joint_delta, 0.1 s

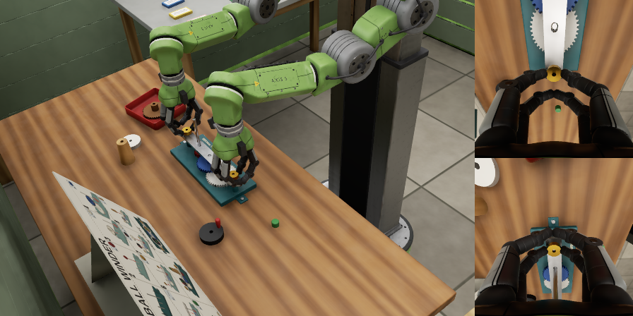R joints -10 -20 73 46 137 123 -32, 482 -125 923, 0 0 -100, -100 1 0, 0, tips 18 -9 143, 18 5 142, -18 17 146, -18 -18 146. L joints -8 -19 70 50 45 -126 53, 480 138 923, 0 0 -100, -100 1 0, 18, tips 19 17 146, 18 -17 146, -18 -5 142, -18 6 142. Torso joints 803. Base. Camera 903 921 1780, -36 -65 -67, -83 56 -10

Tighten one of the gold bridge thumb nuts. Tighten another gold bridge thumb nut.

R495498462560481537793514t500493502i500509503m500496499r500504499 L495540450521506484204485t500484493i500522490m500511495r500490494 B500500500
